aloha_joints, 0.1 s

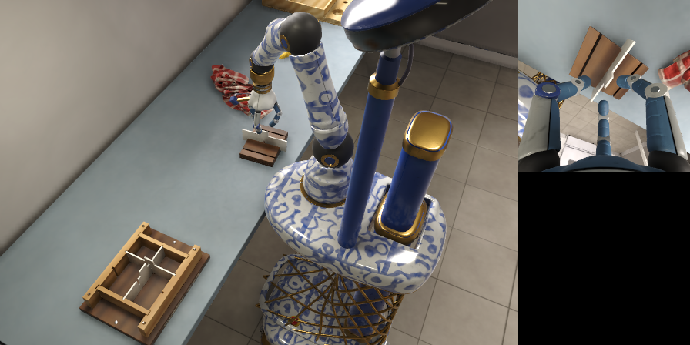R joints -13 15 -44 131 17 40 40, 349 -146 120, -1 1 -100, 13 -99 -1, 44, tips 0 -30 146, 26 15 147, -26 15 147. Torso joints 582. Base. Camera -184 900 1232, 30 -58 -76, -89 -46 -1
[-0.222, 0.263, -0.763, 2.290, 0.290, 0.697, 0.694, 0.31, 0.000, -0.030, 0.146, 0.026, 0.015, 0.147, -0.026, 0.015, 0.147, 0.582, 0.000, 0.000, 0.000]

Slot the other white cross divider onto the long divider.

[-0.189, 0.280, -0.766, 2.278, 0.307, 0.691, 0.672, 0.31, 0.000, -0.031, 0.147, 0.026, 0.016, 0.146, -0.026, 0.016, 0.147, 0.582, 0.000, 0.000, 0.000]
